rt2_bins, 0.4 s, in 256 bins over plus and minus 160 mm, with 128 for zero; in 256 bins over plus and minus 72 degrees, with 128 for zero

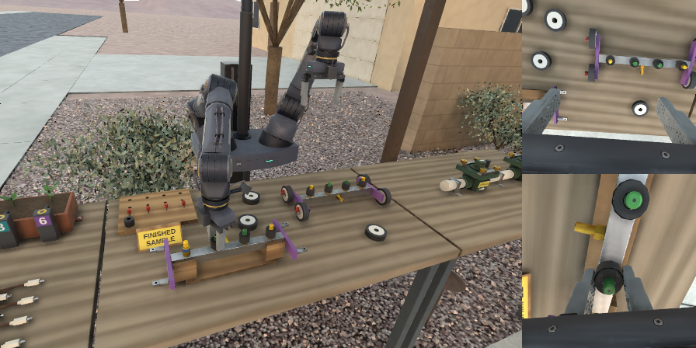R 652 -284 97, 0 0 -100, 95 32 0, 30. L 430 113 408, 0 0 -100, 0 100 0, 110. Base. Camera 1260 -419 641, -82 34 -47, 35 93 6

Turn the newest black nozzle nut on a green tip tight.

0 128 128 128 128 128 133 158 128 128 128 128 128 128 0 128 128 128
